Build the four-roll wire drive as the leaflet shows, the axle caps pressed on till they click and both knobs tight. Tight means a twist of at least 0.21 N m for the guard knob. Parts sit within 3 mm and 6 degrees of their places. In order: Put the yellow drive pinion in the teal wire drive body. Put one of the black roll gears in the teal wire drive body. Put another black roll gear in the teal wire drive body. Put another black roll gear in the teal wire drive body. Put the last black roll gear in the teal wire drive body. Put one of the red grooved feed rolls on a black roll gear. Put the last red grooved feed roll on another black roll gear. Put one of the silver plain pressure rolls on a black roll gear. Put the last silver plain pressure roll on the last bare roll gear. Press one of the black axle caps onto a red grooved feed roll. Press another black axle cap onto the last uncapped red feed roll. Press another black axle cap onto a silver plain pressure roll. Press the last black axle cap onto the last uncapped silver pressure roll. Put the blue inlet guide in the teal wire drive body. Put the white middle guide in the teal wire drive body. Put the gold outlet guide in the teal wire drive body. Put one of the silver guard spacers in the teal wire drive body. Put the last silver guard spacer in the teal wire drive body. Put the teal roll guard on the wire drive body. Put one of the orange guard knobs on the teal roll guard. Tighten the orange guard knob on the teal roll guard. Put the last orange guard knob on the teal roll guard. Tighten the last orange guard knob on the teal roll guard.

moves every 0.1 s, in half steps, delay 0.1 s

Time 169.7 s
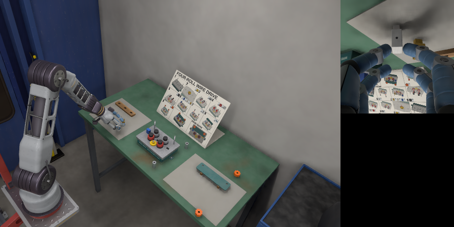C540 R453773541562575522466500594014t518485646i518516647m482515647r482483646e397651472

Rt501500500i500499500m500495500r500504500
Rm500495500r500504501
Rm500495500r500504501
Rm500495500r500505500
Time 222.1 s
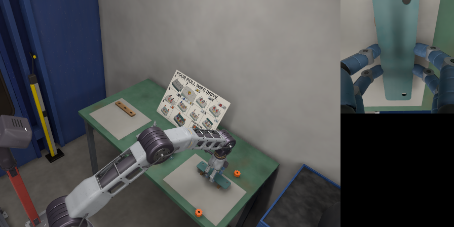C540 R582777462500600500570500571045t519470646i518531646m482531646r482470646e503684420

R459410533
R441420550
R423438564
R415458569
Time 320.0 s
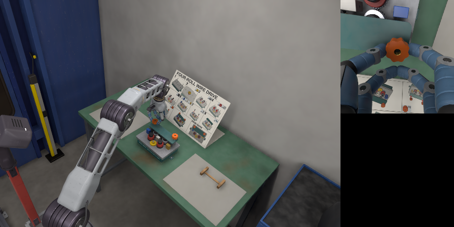C540 R507759539500600500426500567025t519480646i518521647m482505642r482495642e465681456

R506500483500614500500
R504500483500614500500
R499500483500614500500
R496500483500614500500
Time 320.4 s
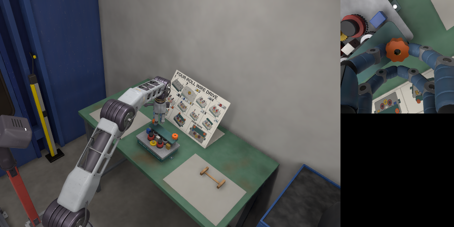C540 R508759535500600500497500600025t519480646i518521647m482505642r482495642e465679453

R493500486500614500500
R489500488499614502500
R488500490499614502500
R485500493500614500500
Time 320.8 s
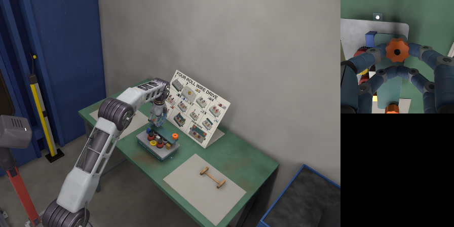C540 R507759532500600500570500571025t519480646i518521647m482505642r482495642e464675451

R483500496500614500500
R484500499500602500500
R487500501500580500500
R492500502500564500500
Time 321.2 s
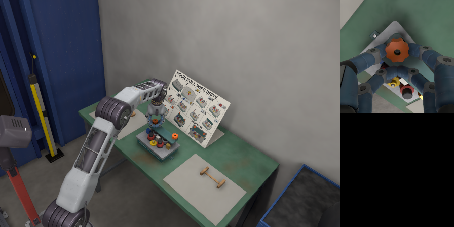C540 R504759531500600500600500501025t518480646i518521647m482505642r482495642e462673449

R493500503499558502500
R493500503499550502500
R495500504500536500500
R496500502500524500500
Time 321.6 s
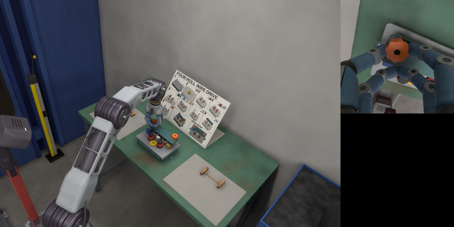C540 R502759531500600500592500461025t518480646i518521647m482505642r482495642e461673450

R499500502500520500500
R499500502500520500500
R497500501500522500500
R500500500500496500500
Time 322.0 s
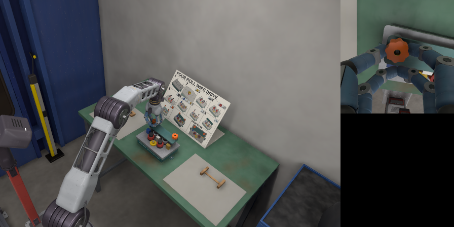C540 R501759532501600500585500448024t518480646i518521647m482505642r482495642e461673450

hold
hold
hold
hold
R499500502500516500500
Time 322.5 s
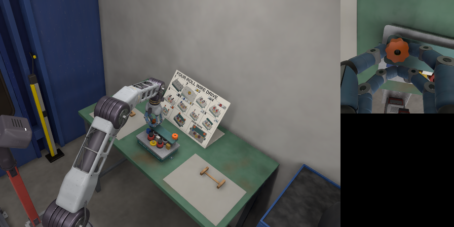C540 R501759532501600500587499450024t518481646i518521647m482505642r482495642e461673450

R498500503500530500500
R498500503500524500500
R499500502500512500500
R500500500
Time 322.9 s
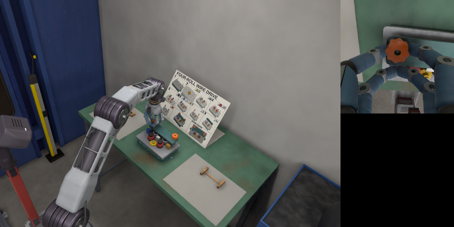C540 R501759532501600500579499439024t518481646i518521647m482505642r482495642e461673450

hold
Rt501526488i501463481m500477485r500523486
Rt500509497i500486496m500491496r500508496
Rt500499500i500500501m500500501r500500501
Ri500501500m500501500r500499500
Rt501500500
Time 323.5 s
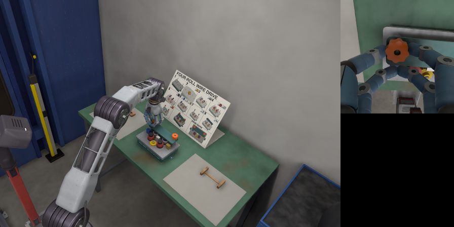C540 R501759532501600500579499438028t517478647i518522648m482506643r482493643e461673450

Rt500500499i500500499m500500499r500500499
Rt500498499i500502499m500502499r500498499
Rt500494499i500506499m500510501r500490501
Rt501492500i500507500m500516503r500484503
Rt501495501i500504500m500516504r500485504
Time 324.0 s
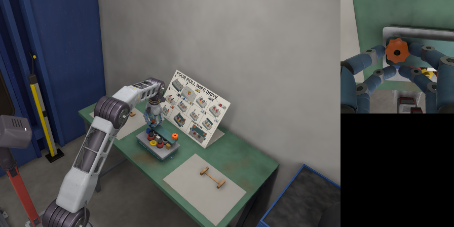C540 R501759532501600500578499438036t517474646i518526646m482512643r482488643e461673450

Rt501499501i500501500m500512503r500489503
Rt500502500i500498500
Rr500496501
hold
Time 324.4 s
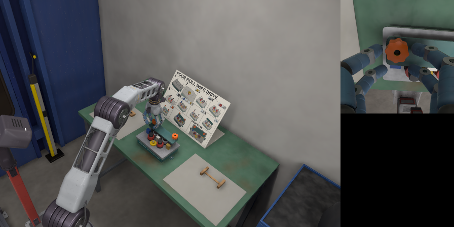C540 R501759532501600500578499438040t518472647i518528647m482526646r482475646e461673450

Rt500501500m500501500
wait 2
R500486500
R500468500
R498442499
R496426495
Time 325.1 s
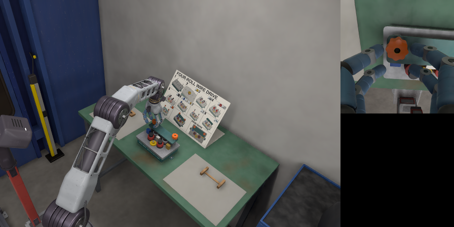C540 R501756532501600500578499438038t518473646i518527647m482527646r482473647e460672449

R489406488
R483398482
R478396476
R475404472
